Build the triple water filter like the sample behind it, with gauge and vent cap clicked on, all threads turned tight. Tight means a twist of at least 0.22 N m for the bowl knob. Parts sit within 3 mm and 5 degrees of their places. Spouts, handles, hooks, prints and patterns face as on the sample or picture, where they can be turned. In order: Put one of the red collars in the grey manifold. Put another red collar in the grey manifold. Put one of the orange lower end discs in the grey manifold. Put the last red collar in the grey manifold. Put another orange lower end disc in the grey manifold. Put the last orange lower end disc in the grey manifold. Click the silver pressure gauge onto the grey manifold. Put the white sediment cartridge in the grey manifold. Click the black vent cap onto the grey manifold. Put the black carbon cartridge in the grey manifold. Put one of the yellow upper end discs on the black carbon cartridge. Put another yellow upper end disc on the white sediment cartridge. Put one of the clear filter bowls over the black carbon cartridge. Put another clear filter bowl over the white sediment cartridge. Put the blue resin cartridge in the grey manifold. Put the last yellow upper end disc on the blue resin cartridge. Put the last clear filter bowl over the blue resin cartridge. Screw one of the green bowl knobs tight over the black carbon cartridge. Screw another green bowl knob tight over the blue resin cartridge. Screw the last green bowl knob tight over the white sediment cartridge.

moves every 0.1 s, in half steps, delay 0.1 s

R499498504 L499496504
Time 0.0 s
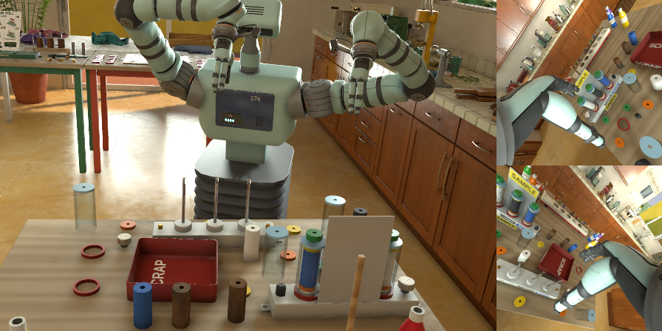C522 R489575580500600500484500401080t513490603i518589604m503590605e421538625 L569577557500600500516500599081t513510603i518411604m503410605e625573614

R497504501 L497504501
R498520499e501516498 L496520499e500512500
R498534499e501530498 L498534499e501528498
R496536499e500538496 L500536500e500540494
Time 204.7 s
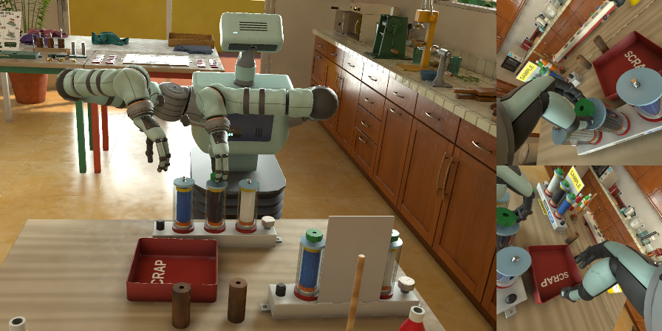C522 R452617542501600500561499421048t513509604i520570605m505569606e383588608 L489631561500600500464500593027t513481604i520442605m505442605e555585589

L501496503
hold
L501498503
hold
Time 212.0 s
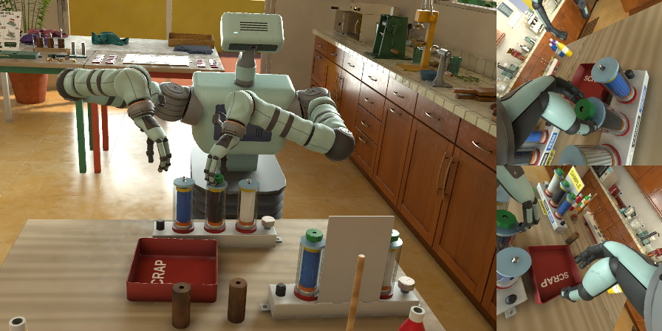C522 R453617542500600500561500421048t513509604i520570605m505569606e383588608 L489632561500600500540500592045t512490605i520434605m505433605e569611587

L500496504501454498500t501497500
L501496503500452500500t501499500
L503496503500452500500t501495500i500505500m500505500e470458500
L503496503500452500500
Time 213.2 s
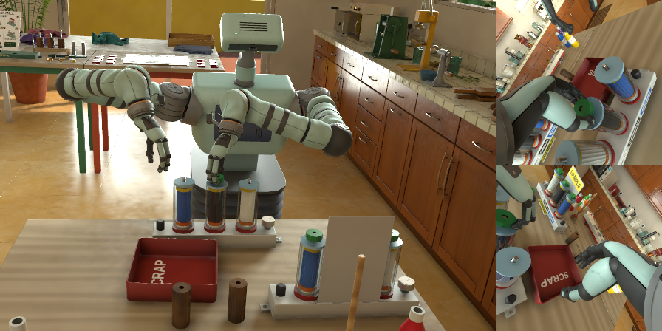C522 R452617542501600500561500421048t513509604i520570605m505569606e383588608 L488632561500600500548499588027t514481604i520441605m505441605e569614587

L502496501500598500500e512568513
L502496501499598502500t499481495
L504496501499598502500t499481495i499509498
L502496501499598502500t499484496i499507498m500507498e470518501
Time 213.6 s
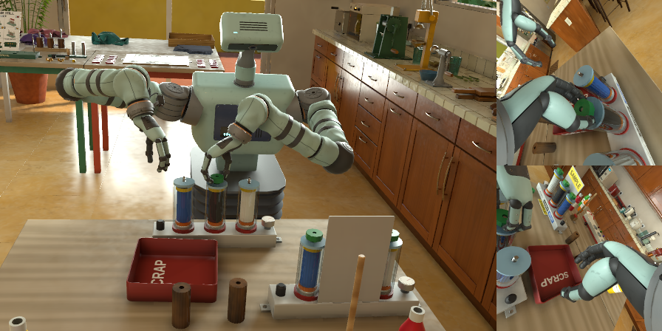C522 R452617542501600500561499421048t513509604i520570605m505569606e383588608 L489632561501600500595499531027t514481604i520442605m505441605e570624589

L502498501499598502500t499492499i499504499m500504499
L502498501500596500500t501500500i499500500m500500499
L502496501500546500500t500501500i500499500m500499500
L502498501500466500500t500501500i500499500m500498500e514512503
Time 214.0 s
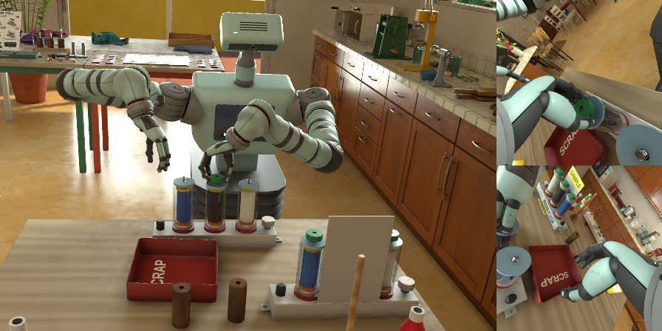C522 R452617542501600500561499421048t513509604i520570605m505569606e383588608 L488632561500600500596500473030t516483605i520441606m505441605e563623589

L504498501500416500500t499501500i500498500m500497500
L503496503500404500500t499503500i500497500m500497500e539508504
L503496503498404499500t499505500i500493500m500495500
L501498503500402500500t498503500e517476496
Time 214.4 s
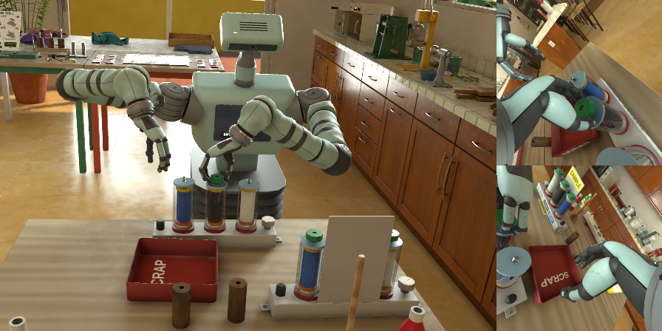C522 R452617542501600500561500421048t513509604i520570605m505569606e383588608 L489632561501600500591499541037t514486605i521437606m505437605e571623589

L499496502499402502500i500497500
L499496502499404502500t499498500i499502500m501500500
L500496504500404500500t499494500i499506500m500505500e474430490
L503496503500402500500i500506500m500505500
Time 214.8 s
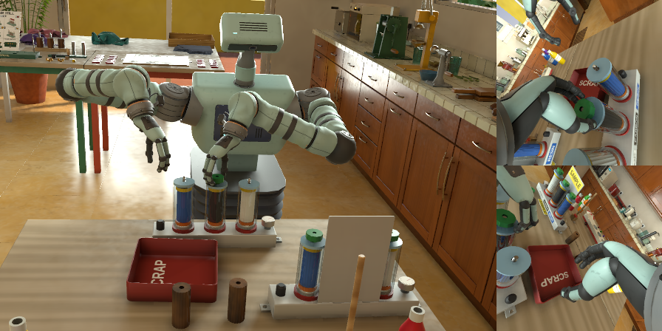C522 R452617542501600500561500421048t513509604i520570605m505569606e383588608 L489633561501600500539499592038t513485605i520436606m505435605e569611587

L501496503499402502500t500495500i500506500m500505500
L501496503499402502500t500499500i500502500m501500500
L501494503500454500500t501493498i499504499m500502499
L501494503500536500500t501486496i499507498m500506498e524552494
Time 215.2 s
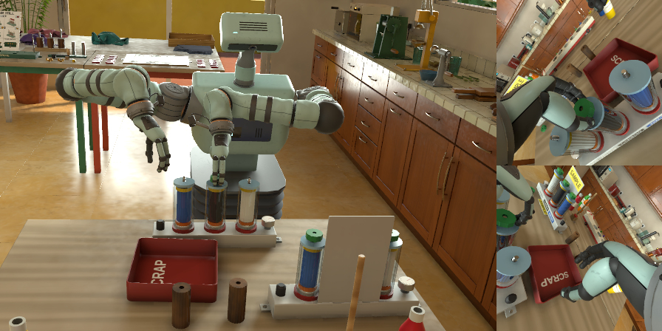C522 R452617542501600500561499421048t513509604i520570605m505569606e383588608 L488632561501600500481500598031t512483605i520440606m506438605e559592588

L503498503501584503500t502483496i499508498m499508498
L506498502501594503500t501487497m500506498
L504496501500596500500t499486497m500507498
L502496501497598501500t497484496i499509498m500507498e527586512
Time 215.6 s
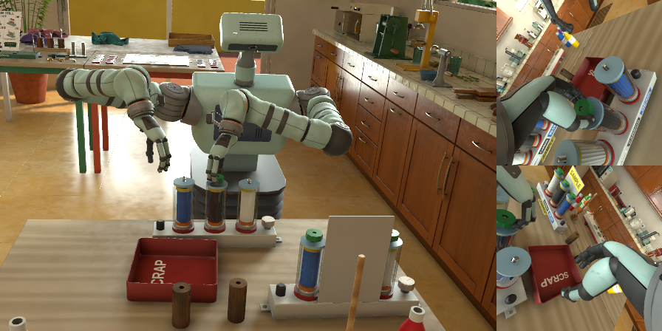C522 R452617542501600500561500421048t513509604i520570605m505569606e383588608 L488632561501600501548499588027t516480604i520441605m505440605e569613587

L502496501499598502500t497483495m500508498
L504496500499598502500t498480494i499510497m500509497e498552510
L503496499501598503500
L503496499502598501500t498482495i499510498
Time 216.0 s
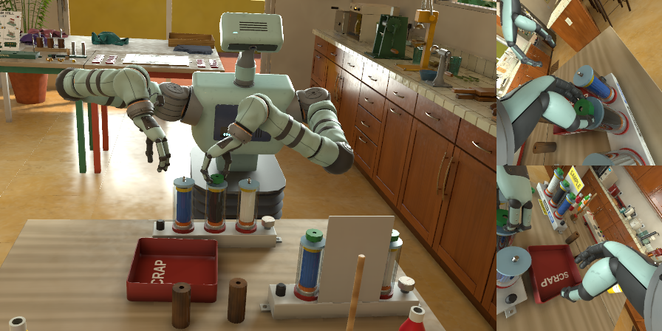C522 R452617542501600500561499421048t513509604i520570605m505569606e383588608 L489632562501600500595499532027t515480604i520442605m505441605e570624589

L503496499499598502500t499491498i499504499m500504499e458498497
L503496499499598502500t499500500i500499500m500499500
L500496500501572503500t499501500
L499496502501532503500t498502500i500499500m500498500
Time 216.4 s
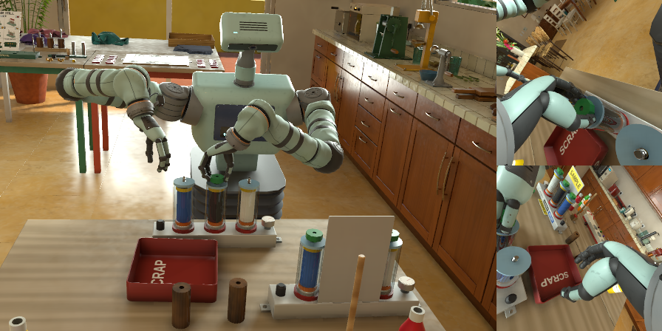C522 R452617542501600500561500421048t513509604i520570605m505569606e383588608 L489632561500600500594500466030t517482605i520440605m505440605e561622588

Lt498501500i500498500m500497500
Lt498502500i500497500m500496500
Lt497504500i500495500m500496500
Lt497505499
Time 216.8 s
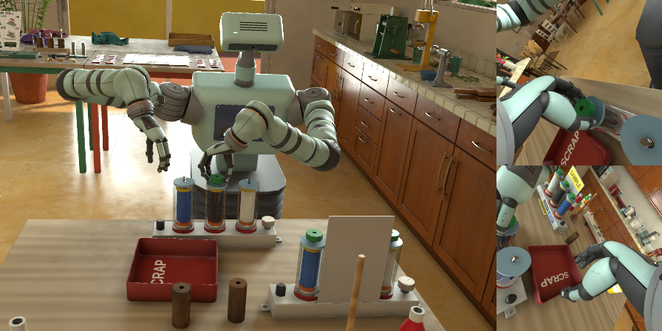C522 R452617542501600500561500421048t513509604i520570605m505569606e383588608 L489632561500600500593500463036t515485605i520437605m505436605e561621588

Lt497504500
L503498503500498500500t499501500
L503498503500470500500
L503498503498436499500e532522506
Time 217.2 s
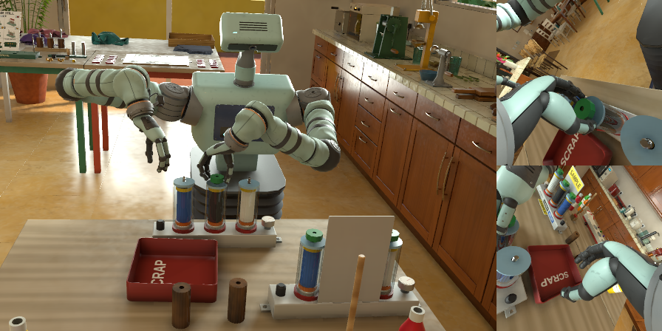C522 R452617542501600500561500421048t513509604i520570605m505569606e383588608 L488632561500600500596500472041t513488604i520434605m505434605e563622589

L504496501498418499500
L503496503500414500500e535508504
L501498503500414500500
L501498503499414502500t500498500i500502500m500501500
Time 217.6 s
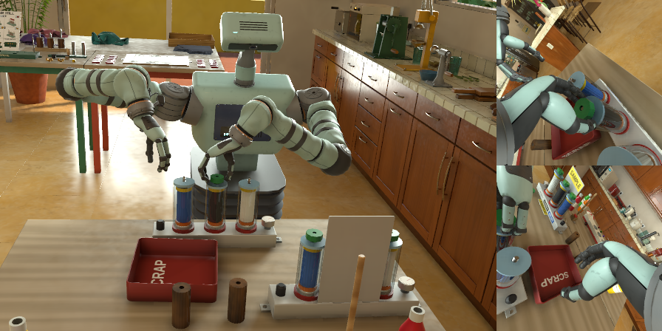C522 R452617542501600500561500421048t513509604i520570605m505569606e383588608 L489633561501600500593499536041t513488604i520434605m505434605e570624589

L501496503499414502500t500495500e508472495
L501496503500416500500t500499500i500501500
L501496503499444502500t500494499i499503500m500502500
L501496503499478502500t500501500i499500500m500501500
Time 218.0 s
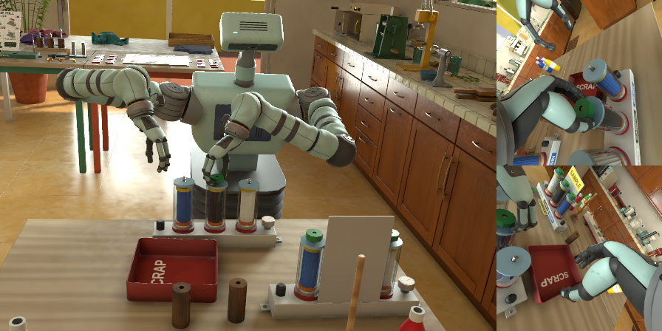C522 R452617542501600500561499421048t513509604i520570605m505569606e383588608 L488633561500600499559500581036t513484604i520436605m505435605e571616588

hold
Lt500502500i500501500m500501500
Li501505500m500504500
hold
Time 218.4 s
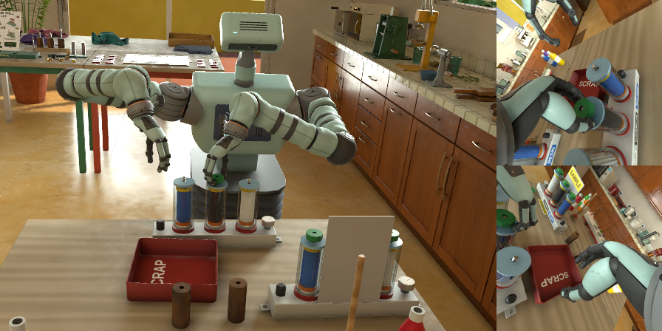C522 R452617542501600500561500421048t513509604i520570605m505569606e383588608 L489633561500600500557500582035t513485604i520438605m505437605e571616588

Li500505500m500504500
Li499500500m500504500
Lt500494500i499503500m500502500
Lt501482497i499508498m500506498
Lt502472492i499514496m499512496
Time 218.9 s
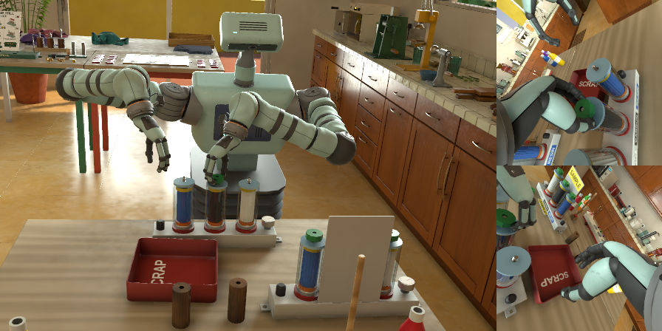C522 R452617542501600500561500421048t513509604i520570605m505569606e383588608 L488633561500600500557500582029t513483604i520441605m505440605e571616588

L503496503500502500500t502478494i499511497m500510496
L501496503500522500500t502477493i499513496m500512496
L501496503500546500500i498514496
L502496505500560500500t502474492i498515496m500512496e502540507
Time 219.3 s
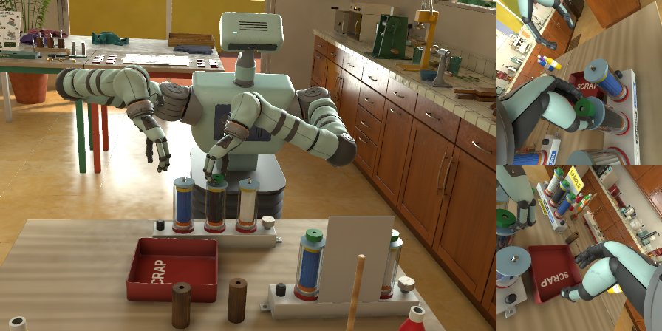C522 R452617542501600500561500421048t513509604i520570605m505569606e383588608 L489633561500600500571500571027t514481604i520442605m505442605e572618589

L500496504500562500500t502471490i498517495m499514495
L500496504502562501500t501469488i498519494m499515494
L502496505500562500500
L502496505500562500500
